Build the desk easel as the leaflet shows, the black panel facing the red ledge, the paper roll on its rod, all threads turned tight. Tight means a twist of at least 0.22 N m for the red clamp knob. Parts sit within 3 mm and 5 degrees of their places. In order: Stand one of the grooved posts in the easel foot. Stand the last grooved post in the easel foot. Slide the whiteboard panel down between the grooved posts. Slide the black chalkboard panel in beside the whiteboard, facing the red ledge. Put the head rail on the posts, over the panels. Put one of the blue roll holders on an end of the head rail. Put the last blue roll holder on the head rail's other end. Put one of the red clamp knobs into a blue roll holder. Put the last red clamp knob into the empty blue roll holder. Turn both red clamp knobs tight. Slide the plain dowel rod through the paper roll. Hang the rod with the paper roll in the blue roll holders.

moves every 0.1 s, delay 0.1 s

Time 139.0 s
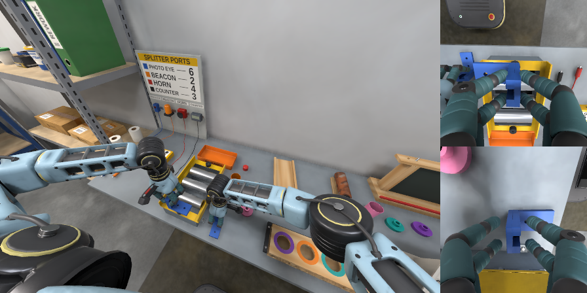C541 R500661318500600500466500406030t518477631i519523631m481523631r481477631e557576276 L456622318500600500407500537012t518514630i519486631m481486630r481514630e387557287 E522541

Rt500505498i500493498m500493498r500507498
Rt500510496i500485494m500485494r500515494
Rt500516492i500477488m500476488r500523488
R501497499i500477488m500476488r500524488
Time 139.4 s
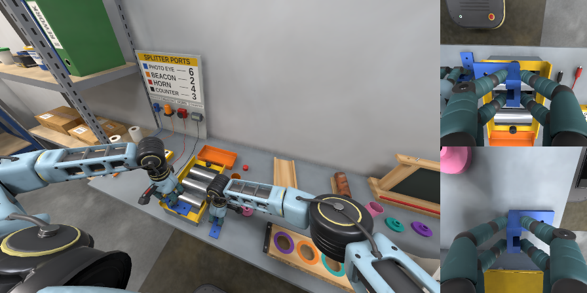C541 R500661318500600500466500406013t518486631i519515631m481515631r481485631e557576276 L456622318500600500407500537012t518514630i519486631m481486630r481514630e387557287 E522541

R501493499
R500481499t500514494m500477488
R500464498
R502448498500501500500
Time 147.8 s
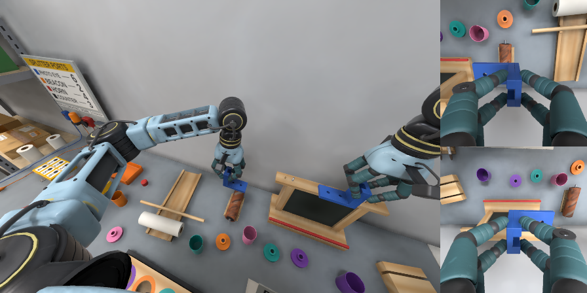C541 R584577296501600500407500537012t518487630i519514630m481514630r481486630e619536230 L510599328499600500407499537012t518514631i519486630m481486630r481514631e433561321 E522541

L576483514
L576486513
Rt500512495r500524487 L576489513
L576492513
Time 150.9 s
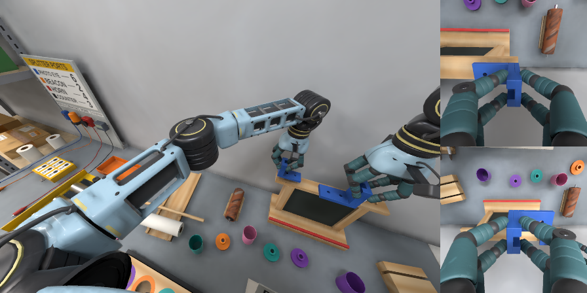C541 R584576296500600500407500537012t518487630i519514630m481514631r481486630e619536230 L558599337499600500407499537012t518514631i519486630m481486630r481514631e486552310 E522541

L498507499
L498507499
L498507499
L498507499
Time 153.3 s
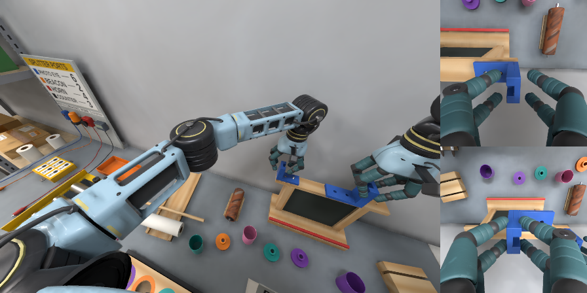C541 R592578298500600500407500536012t518486630i519514630m481514630r481486630e620538228 L558601337499600500407499537033t518525631i519476631m481476631r481525631e486553310 E522541

R580522514502499499500 L498472499
R582522514 L497481499
R579523513
R562526510
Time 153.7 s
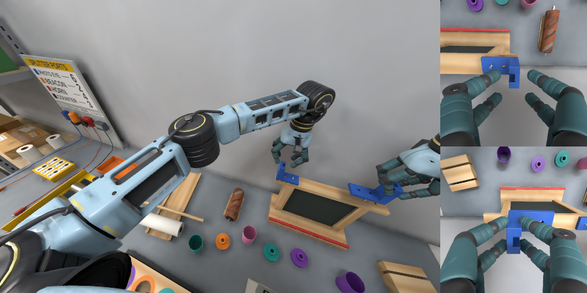C541 R617585303499600501407498536012t518486630i519514630m481514630r481486630e621543227 L557593338500600500407499537033t518525631i519476631m481476631r481525631e487549309 E522541

R542529506
R522527503 L498499499
R509521501e500505503
R502513500e500502502
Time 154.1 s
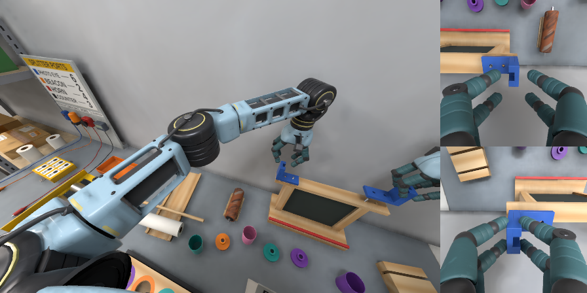C541 R633594305499600501407499535012t518486630i519514630m481514630r481486630e621546229 L557592337499600500407499537033t518525631i519476631m481476631r481525631e486548309 E522541

Re499498501
hold
hold
hold
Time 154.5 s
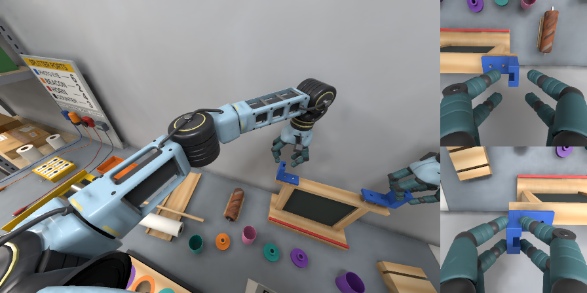C541 R634598306500600502407499535012t518486630i519514630m481514630r481486630e621546229 L557592337499600500407499537033t518525631i519476631m481476631r481525631e487548309 E522541

hold
E498501
E481505
E453513
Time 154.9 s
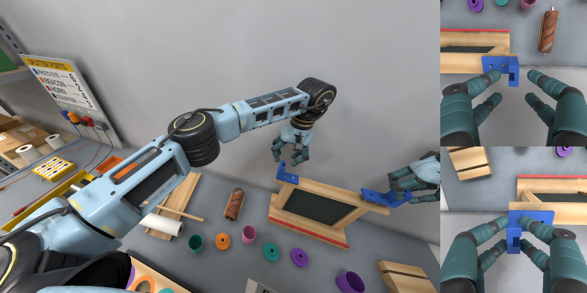C542 R634597306500600502406499535012t518486630i519514630m481514630r481486630e621545230 L557591338499600500407499536033t518525631i519476631m481476631r481525631e486548309 E521542

E427521
E417524
Rt500511496 E431520
hold
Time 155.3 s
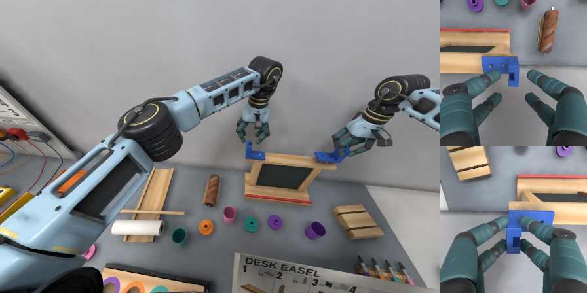C546 R606596342500600502400499507012t518486630i519514630m481514630r481486630e616544265 L523590350499600500400499508033t518525631i519476631m481476631r481525631e464546303 E505546

hold
hold
hold
hold
hold
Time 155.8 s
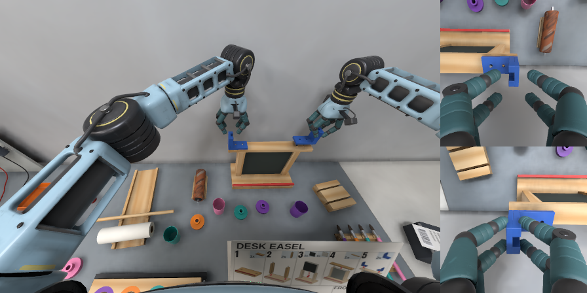C548 R594595353499600502400499497012t518486630i519514630m481514630r481485630e611543277 L511589352499600500400499498033t518525631i519476631m481476631r481525631e457546299 E499548

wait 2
R499500498500499499500
R499502497500499498500
R499504497
R499505498
R499506499
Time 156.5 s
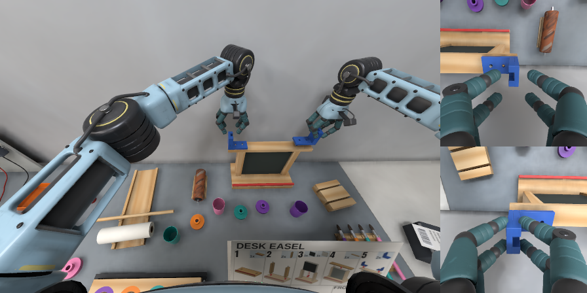C548 R594596353501600502400501496012t518486630i519514630m481514630r481485630e612543277 L511589352499600500400499498033t518525631i519476631m481476631r481525631e457546299 E499548

R499507499
R499507499
R499507498
R499506498
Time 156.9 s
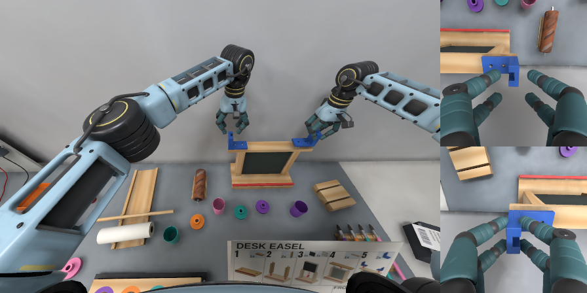C548 R594598353501600501400501496012t518486630i519514630m481514630r481485630e612544277 L511589352499600500400499498033t518525631i519476631m481476631r481525631e457546299 E499548

R499506498
R499507499
R499506499
R499504499
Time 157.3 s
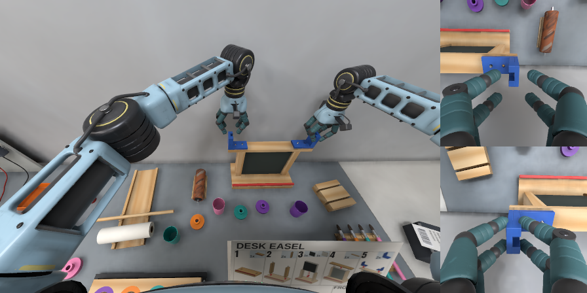C548 R594601353501600502400501496012t518486630i519514630m481514630r481485630e612545277 L511589352499600500400499498033t518525631i519476631m481476631r481525631e457546299 E499548

hold
R499499499
hold
R499499499
hold
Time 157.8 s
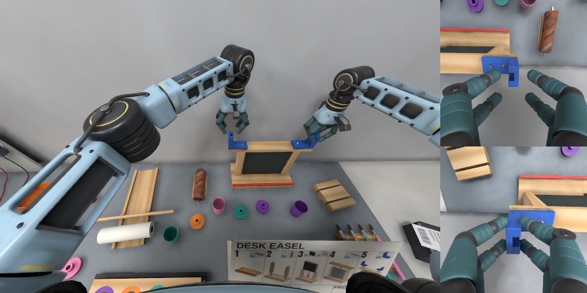C548 R594601353501600501400501496012t518486630i519514630m481513630r481485630e612545277 L511589353499600500400499498033t518525631i519476631m481476631r481525631e457546299 E499548

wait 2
Ri500480490m500479489r500523488 Lt500498500i500502500m500501500r500498500
Rt500505498i500490496m500490496r500511495 Li500504500m500503500r500496500
Rt500499500i500501500m500501500r500499500 Lt500492498i500512497m500512497r500487497
Rt500497500i500502500m500503500r500497500 Lt500498499i500504499m500504499r500495499
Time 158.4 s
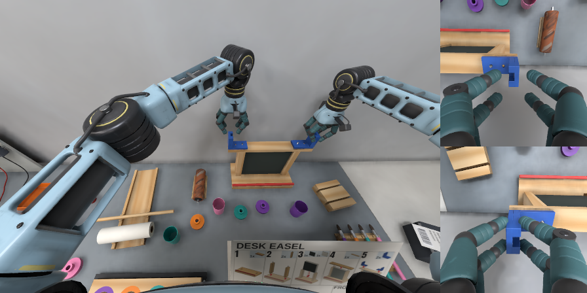C548 R594601353501600501400501496012t518486630i519514630m481514630r481485630e612545277 L511589352499600500400499498032t518524631i519476631m481476631r481524631e457546299 E499548

Rt500496500i500504500m500504500r500496500 Lt500492498i500512496m500512497r500488496
R499499498t500491500i500509500m500509500r500492500 L496499498500502500500t500503502i500494502m500495502r500506502
R499496498 L483495495500508500500t500503502r500507502
R499490498i500506500 L467492491500517500500
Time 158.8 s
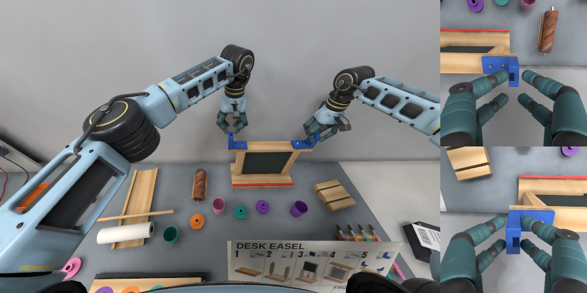C548 R594601353501600501400501496022t518480631i519519630m481518630r481480631e612545277 L511589352499600500400499498016t518518629i519486629m481485629r481514629e456546299 E499548

R498479498i500503500 L446489487500528500500i500496501
R498470499i500501501 L429490484500536500500
R498468499 L419495481499542500500
R499472499 L416503480499544500500
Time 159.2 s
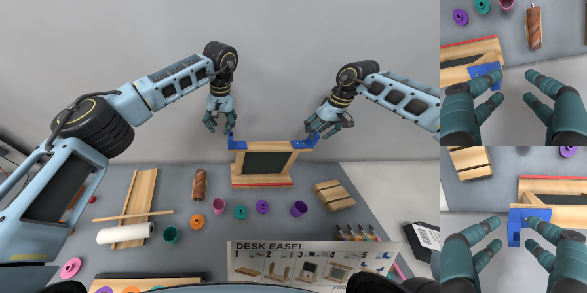C548 R594596352501600501400501496034t518475631i519525630m481524631r481475631e611544277 L497586350499600501403499523028t518522631i519478631m481478631r481522631e439546301 E499548

R499482498 L416512479499545501500
R500490498 L417519480499545501500
L418524480499544501500
L418526481499544501500
